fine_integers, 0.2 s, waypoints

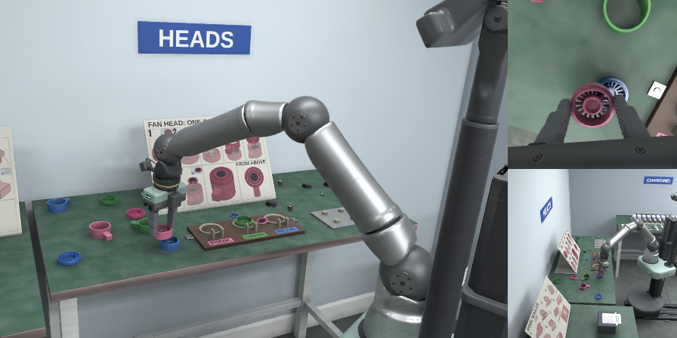R 652 120 66, 11 0 -99, 2 -100 0, 52. Base. Camera -229 933 644, 56 -76 -32, -79 -61 6
65179,11984,6606,-31336,-290,-1801,5210,0,0,0

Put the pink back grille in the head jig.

64207,6872,7087,-31389,-35,-1736,4775,-11,5,0
